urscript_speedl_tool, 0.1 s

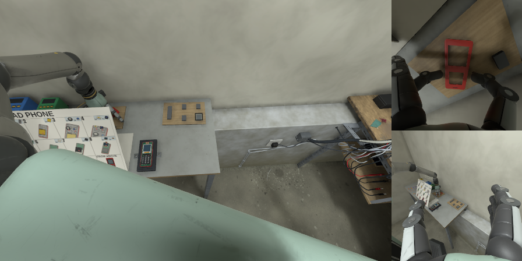R 387 199 167, -71 15 68, 69 -2 72, 126, tips 0 -75 145, 23 74 147, 0 74 147, -23 74 147. L -451 726 509, 2 100 -2, -79 3 61, 50, tips 0 35 130, 23 -99 133, 0 -32 132, -23 -102 129. Base. Head 19 60. Camera 753, 0 87 50, 100 0 0

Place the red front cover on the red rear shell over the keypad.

speedl(in_tool([0.000, 0.000, 0.000, 0.00, 0.00, 0.00]), a=5) # right
rq_move(0) # right
set_thumb([0.000, 0.000, 0.000]) # right
set_index([0.000, 0.000, 0.000]) # right
set_middle([0.000, 0.000, 0.000]) # right
set_ring([0.000, 0.000, 0.000]) # right
speedl(in_tool([-0.003, -0.004, 0.020, 0.00, 0.00, 0.00]), a=5) # left
rq_move(154) # left
set_thumb([0.000, 0.000, 0.000]) # left
set_index([0.000, 0.000, 0.000]) # left
set_middle([0.000, 0.000, 0.000]) # left
set_ring([0.000, 0.000, 0.000]) # left
set_base([0.000, 0.000, 0.00])
set_head([0.00, 0.00])
